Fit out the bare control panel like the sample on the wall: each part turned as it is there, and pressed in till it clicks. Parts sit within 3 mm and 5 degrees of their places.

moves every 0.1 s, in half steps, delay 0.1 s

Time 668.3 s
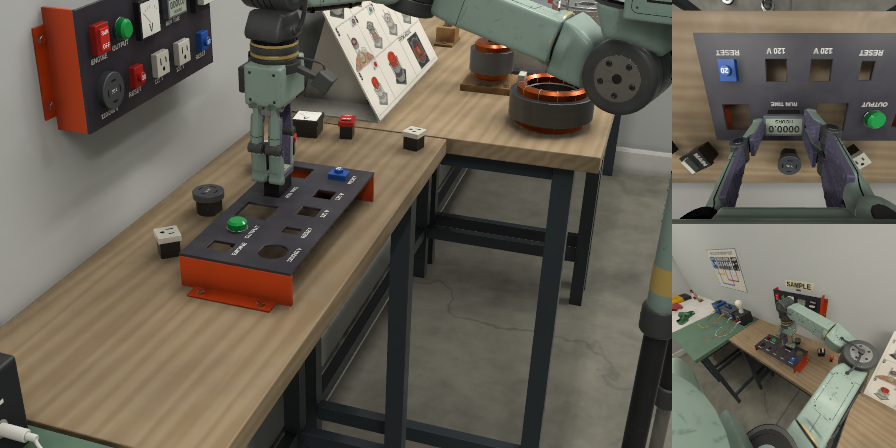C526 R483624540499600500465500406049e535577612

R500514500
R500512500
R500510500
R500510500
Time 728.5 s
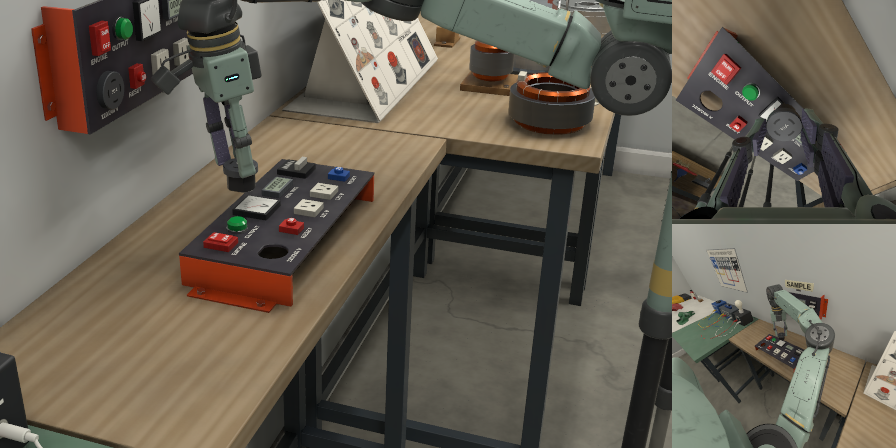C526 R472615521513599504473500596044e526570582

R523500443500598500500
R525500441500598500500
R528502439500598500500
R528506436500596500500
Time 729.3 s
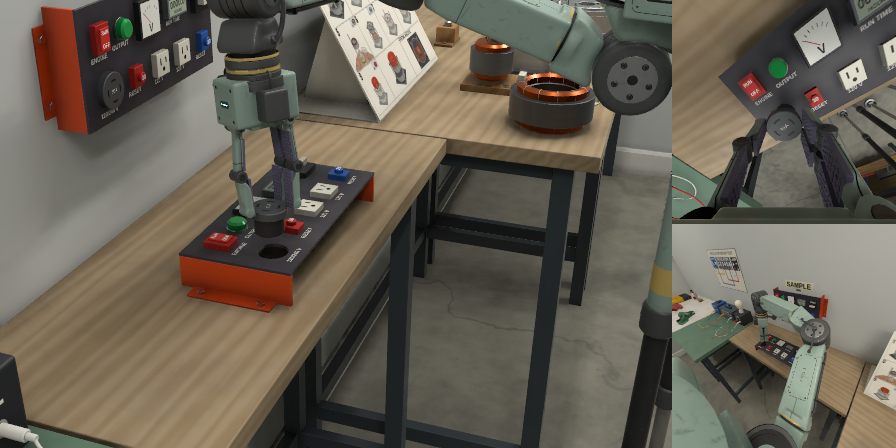C526 R483619496507599488587500550044e527566579

R503518494500520500500e496514507
hold
hold
R500500500
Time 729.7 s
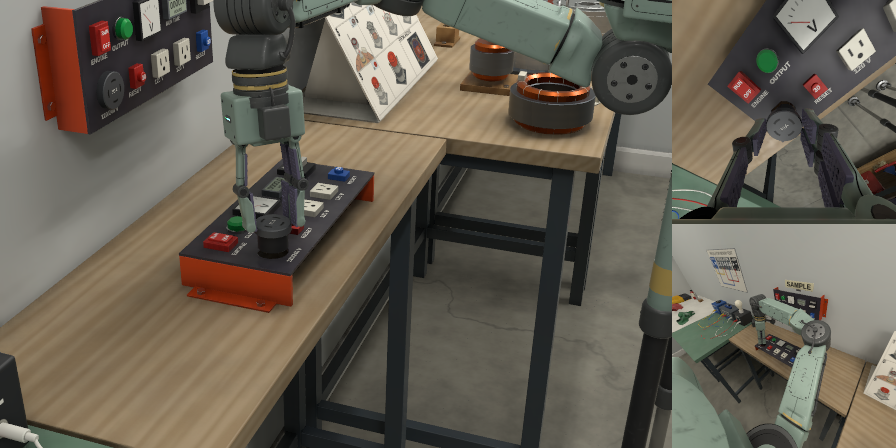C526 R484621495506599488591500542044e526568580

hold
R500504500
R499508501500498500500
R499512501
R500512500
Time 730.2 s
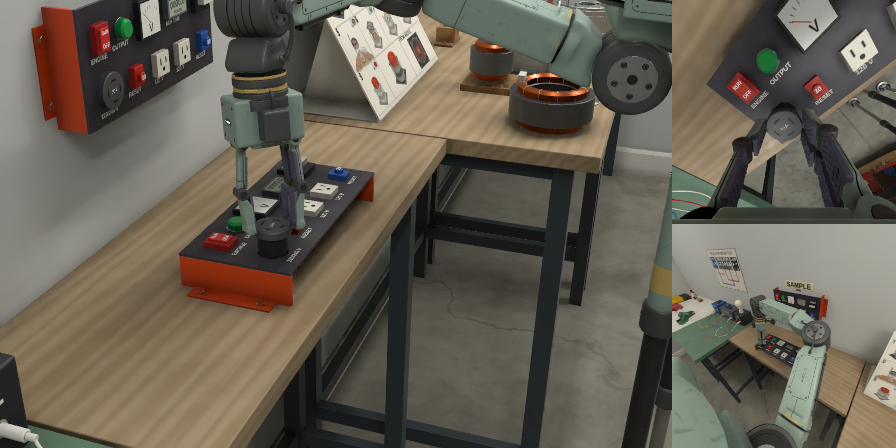C526 R483623495506599488591500542044e526569580

R500510500
R500510500
R500512500
R500512500
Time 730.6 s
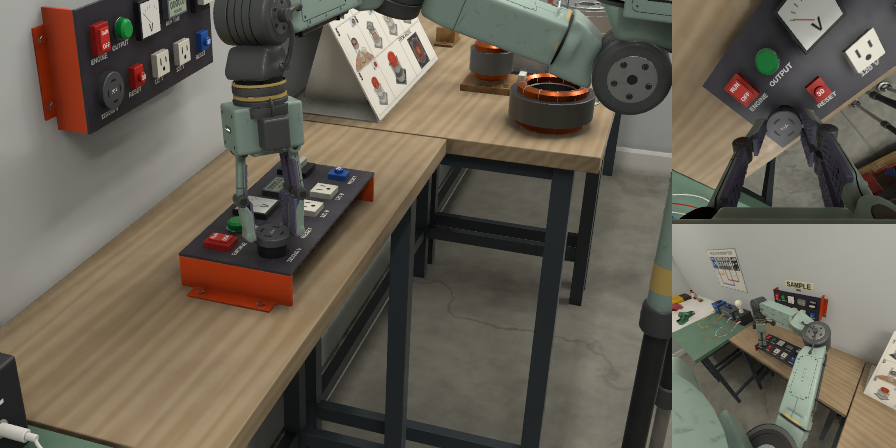C526 R483625495506599488591500542044e526570580

R500510500
R500510500
R500510500
R500510500
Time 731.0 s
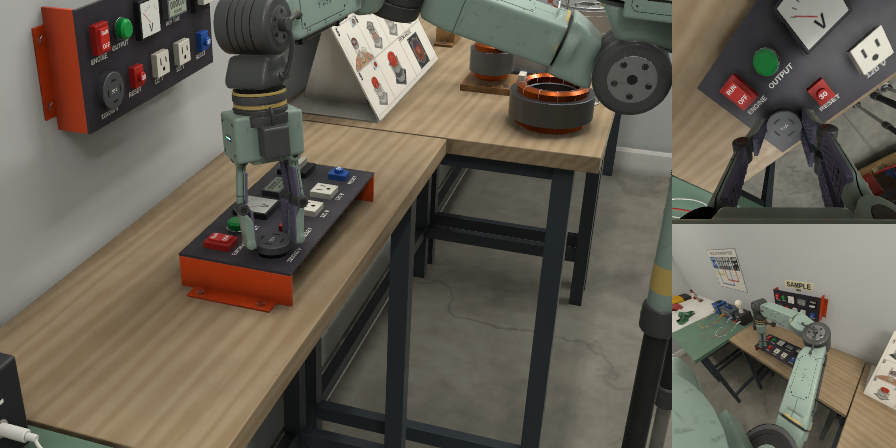C526 R483628495506599488591500542044e525571580

R500510500
R500510500
R500514500
R500518500
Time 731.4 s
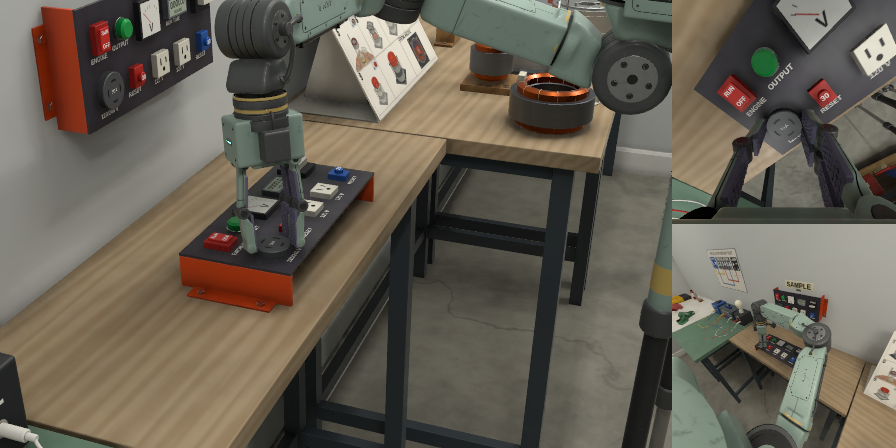C526 R483628495506599487591500542044e525571581

R500524500
R500528500
R500532500
R500536500
R500540500
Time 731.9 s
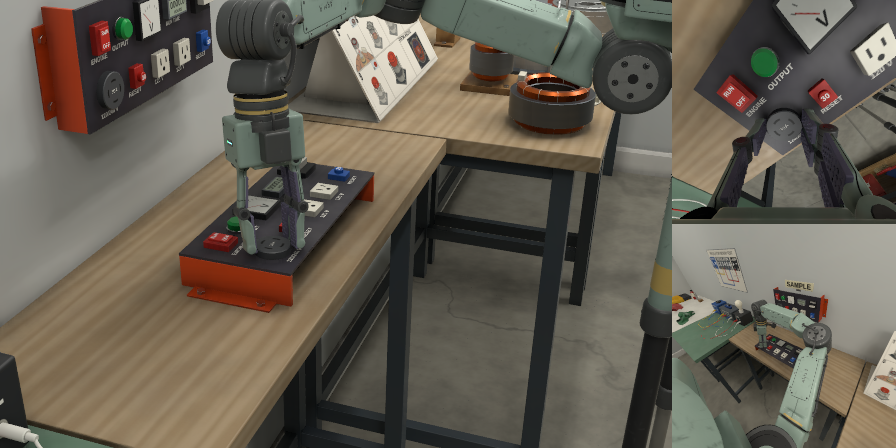C526 R483629495505599487591501542044e525571581

R497504500500500500500
R499502499
hold
hold
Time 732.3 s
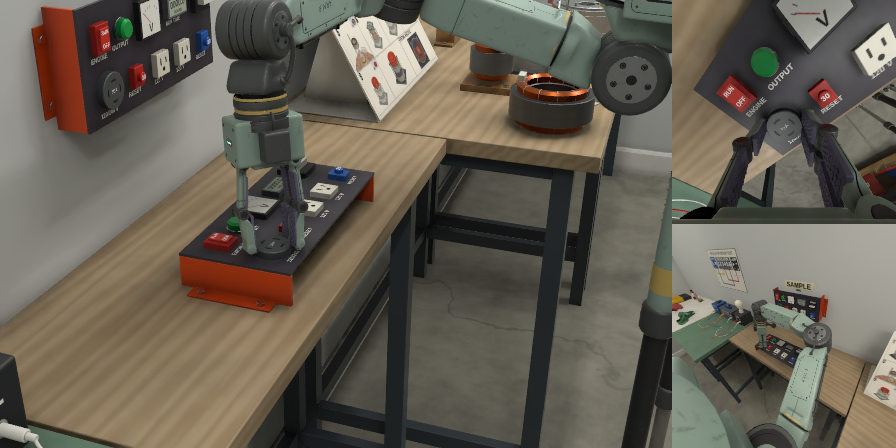C526 R483629495505599487591501542044e525571581

hold
hold
R500500500
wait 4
R500500500500500500510
R500500500500500500509
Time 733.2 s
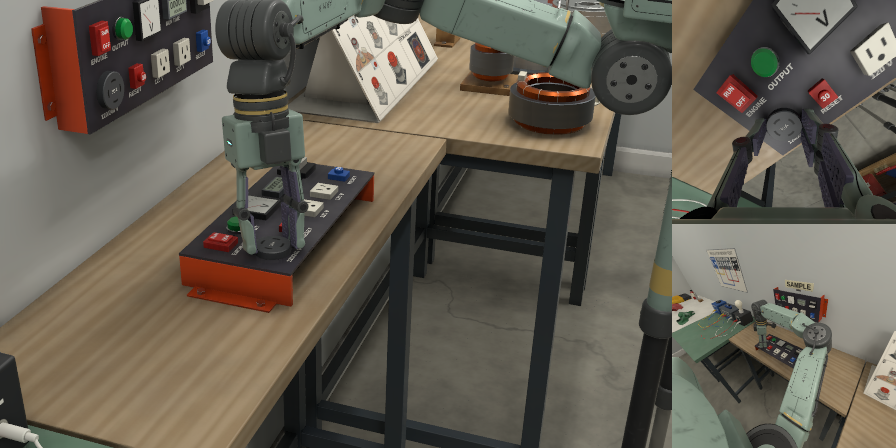C526 R483629495505599487591501542044e525571581

hold
hold
R501486499
R504456499501500499500
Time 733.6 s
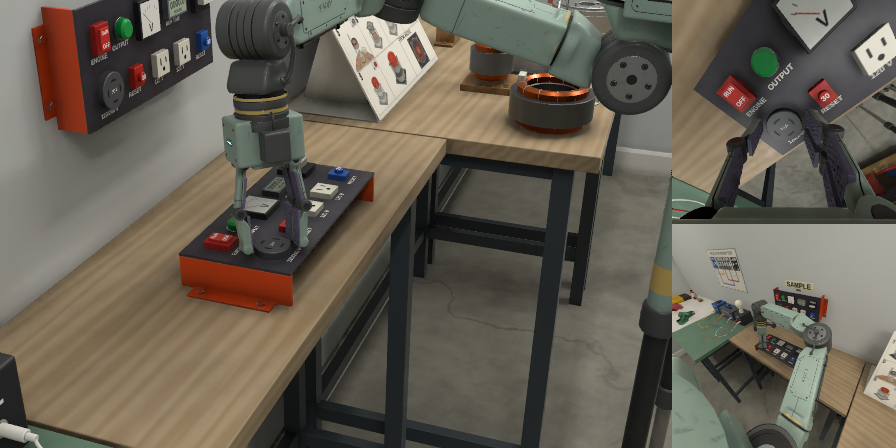C526 R483628495506599487591501542053e525570581

R514430495501500499517
R534416487e507478493
R546424482e506486495
R543448485e507484496
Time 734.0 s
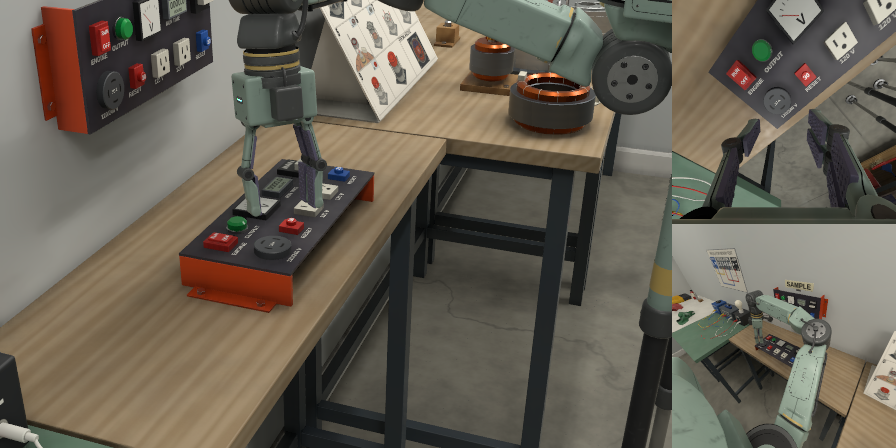C526 R490611493506599487591500542068e527565579

R531472490
R514490495
hold
hold
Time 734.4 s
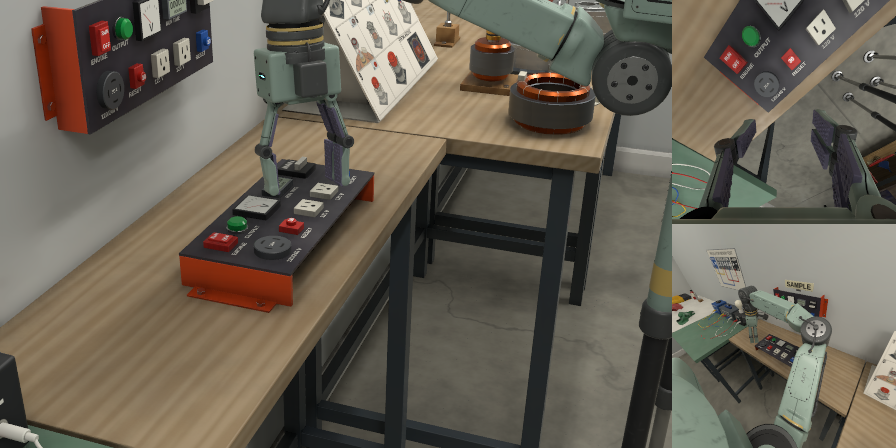C526 R494607491506599488591500542070e528563579

hold
hold
hold
hold
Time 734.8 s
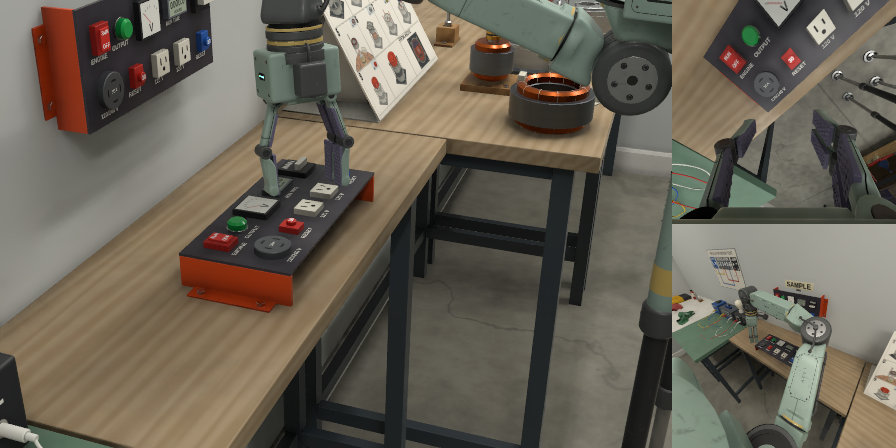C526 R494607491506599488591500542070e528563579

hold
hold
hold
hold
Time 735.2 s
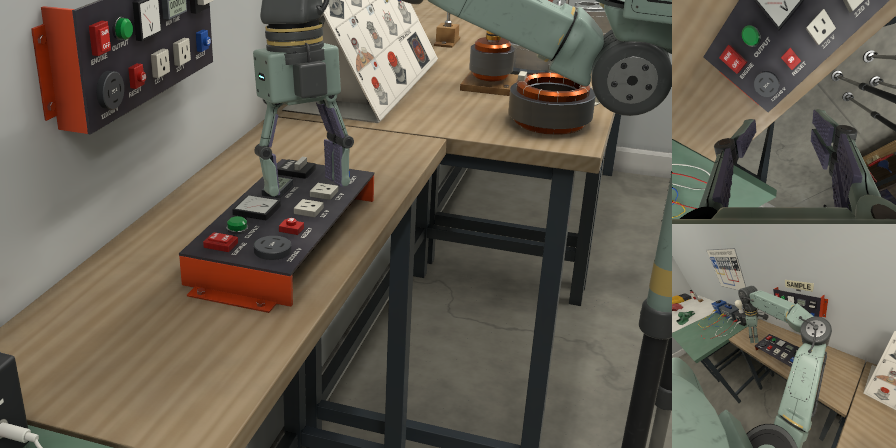C526 R494607491506599488591500542070e528563579

done
